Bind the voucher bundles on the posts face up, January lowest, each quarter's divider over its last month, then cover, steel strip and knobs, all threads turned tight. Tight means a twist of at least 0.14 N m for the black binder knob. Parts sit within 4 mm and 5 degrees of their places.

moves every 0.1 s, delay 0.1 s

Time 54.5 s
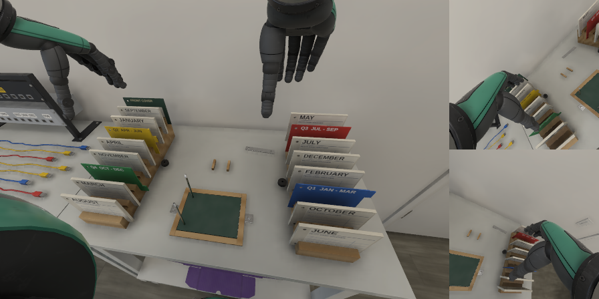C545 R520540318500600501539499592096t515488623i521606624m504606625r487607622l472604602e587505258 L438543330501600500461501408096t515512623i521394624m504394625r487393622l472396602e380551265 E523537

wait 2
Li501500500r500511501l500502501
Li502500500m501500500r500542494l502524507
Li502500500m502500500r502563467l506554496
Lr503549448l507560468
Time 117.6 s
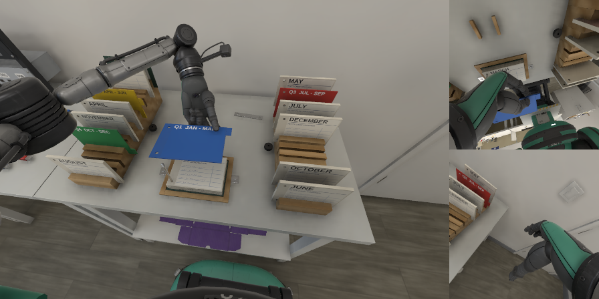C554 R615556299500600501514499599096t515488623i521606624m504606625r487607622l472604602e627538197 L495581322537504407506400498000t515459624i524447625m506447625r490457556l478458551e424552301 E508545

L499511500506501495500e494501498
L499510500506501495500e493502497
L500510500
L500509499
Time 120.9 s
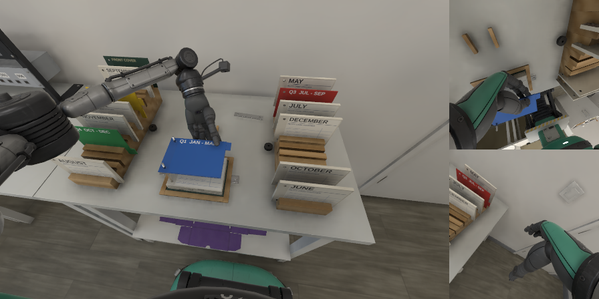C554 R615556299500600501514499599096t515488623i521606624m504606625r487607622l472604602e627538197 L495595322535509407499401490000t515460624i524447625m506447625r490457556l478458551e423556299 E508545

L500515500500500499500
L500512500499500496500
L500507500499500492500
L500504499499500490500
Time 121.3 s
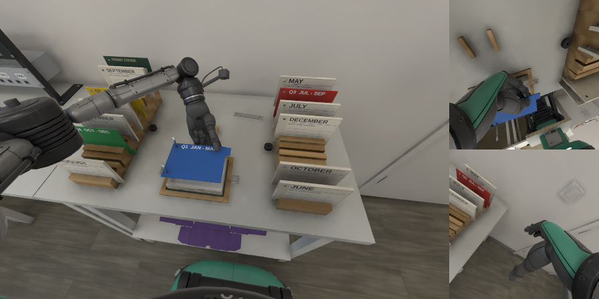C554 R615556299500600501514499599096t515488623i521606624m504606625r487607622l472604602e627538197 L494601322535508407496401490000t515460624i524447625m506447625r490457556l478458551e424559299 E508545

L500504499499500489500
L499503500498500487500
L499501500498500487500
L500500500499500492500
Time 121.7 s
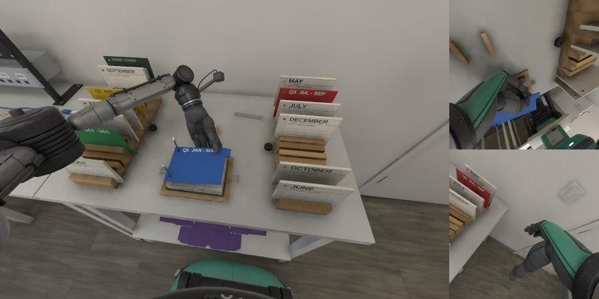C554 R615556299500600501514499599096t515488623i521606624m504606625r487607622l472604602e627538197 L494602322535500406480402492000t515460624i524447625m506447625r490457556l478458551e424563297 E508545

hold
hold
hold
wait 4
Lt501493498i499502499m500503498
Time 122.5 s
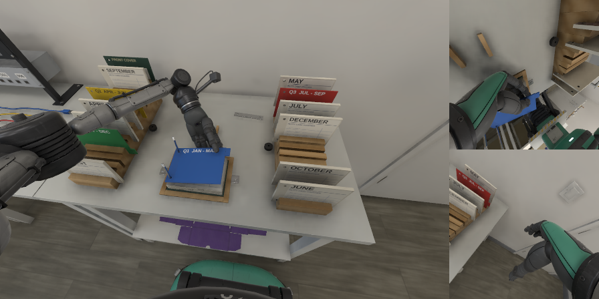C554 R615556299500600501514499599096t515488623i521606624m504606625r487607622l472604602e627538197 L494602322535497407474404493000t515460624i524446625m506448625r490457556l478458551e423564296 E508545

L501499500t500499500i500501500m500501500
L501499501t500501500i500499500m500499500
L501499502501500499500t500501500i500498500m500498500
L501498508507500498500t500502500i500497500m500498500e499493503
L502496514514500498500t500502500i500497500m500497500
L501491517518499498500t500505500i500495500m500494500r500500503l500502502
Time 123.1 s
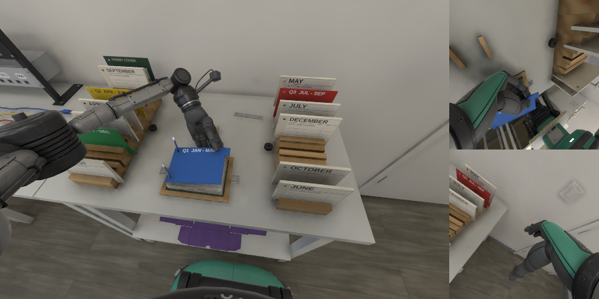C554 R615556299500600501514499599096t515488623i521606624m504606625r487607622l472604602e627538197 L495602323535500406472405489003t515462624i524444625m506446625r490457556l478458551e423563297 E508545

L498485515519499498500m500494500r500501503l501503503
L492471509519498499500r500502507l501502505
L487458503519496500500r500501504
L483451501520495500500t500501500r500500504
